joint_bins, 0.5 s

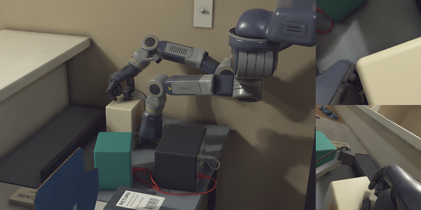R joints -7 53 -5 45 49 -73 -50, 626 31 160, -6 29 -95, 50 83 22, 9, tips 18 30 106, 18 65 108, 6 44 74, -10 40 66, -22 39 60. L joints -63 56 87 66 -54 -67 114, 548 -6 32, 48 -54 -69, 26 -67 70, 0, tips 15 -36 106, 18 -56 109, 7 -45 62, -10 -43 56, -22 -42 51. Torso joints 625. Base. Camera -329 1319 831, 48 -78 -39, -85 -53 0

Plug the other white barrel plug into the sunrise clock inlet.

129 130 127 135 125 123 135 55 125 121 129 127 132 128 128 128 128 128 128 128 128 128 128 123 127 129 132 129 126 128 0 123 145 138 124 112 141 128 128 128 128 128 128 128 128 128 128 128 128 128
